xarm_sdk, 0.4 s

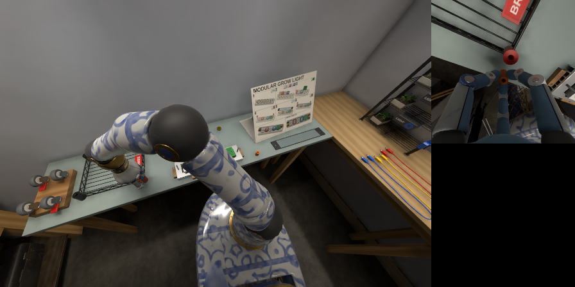R 287 436 68, 1 1 -100, 6 -100 -1, 13, tips 0 -14 146, 12 7 146, -13 7 146. Base. Camera 12 140 673, 57 -9 -81, -15 -99 0
arm.set_servo_cartesian([287.4, 436.1, 68.3, -179.7, -0.5, 3.4])
arm.set_gripper_position(76)
arm.move_thumb(0.0, -13.8, 145.9)
arm.move_index(12.4, 7.3, 146.2)
arm.move_middle(-12.7, 7.4, 145.7)
base.move(0.0, 0.0, 0.0)

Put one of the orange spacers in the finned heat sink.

arm.set_servo_cartesian([319.5, 341.0, 97.7, -180.0, -0.1, 7.5])
arm.set_gripper_position(2)
arm.move_thumb(0.0, -6.5, 142.6)
arm.move_index(2.6, 1.9, 140.8)
arm.move_middle(-3.9, 2.3, 140.9)
base.move(0.1, 0.0, 0.0)
